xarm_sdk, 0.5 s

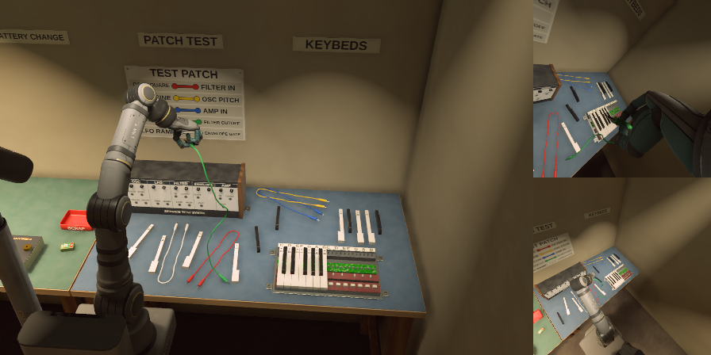R 420 -138 488, 1 -5 -100, 35 -94 5, 0, tips 10 33 87, 16 46 91, 5 38 53. Base. Camera -768 -441 1244, 81 6 -58, 7 -100 0
arm.set_servo_cartesian([420.5, -137.6, 487.6, 177.2, 0.4, 20.4])
arm.set_gripper_position(0)
arm.move_thumb(10.1, 33.0, 87.2)
arm.move_index(16.1, 45.9, 91.4)
arm.move_middle(5.5, 38.2, 52.7)
base.move(0.0, 0.0, 0.0)

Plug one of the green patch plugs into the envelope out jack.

arm.set_servo_cartesian([421.4, -113.7, 468.6, 180.7, 4.0, 19.2])
arm.set_gripper_position(4)
arm.move_thumb(17.4, 48.5, 81.3)
arm.move_index(19.6, 27.6, 80.3)
arm.move_middle(5.5, 38.7, 51.2)
